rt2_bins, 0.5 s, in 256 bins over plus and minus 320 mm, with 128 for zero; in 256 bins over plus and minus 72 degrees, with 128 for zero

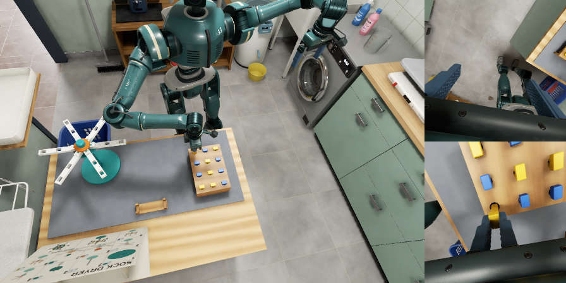R 411 -201 129, 1 -1 -100, 94 -33 1, 15. L 414 302 463, 0 0 -100, 0 -100 0, 110. Base. Camera 847 -429 1070, -39 29 -87, 49 87 7

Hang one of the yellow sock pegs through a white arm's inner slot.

0 118 96 166 125 129 80 255 128 128 128 128 128 128 0 128 128 128
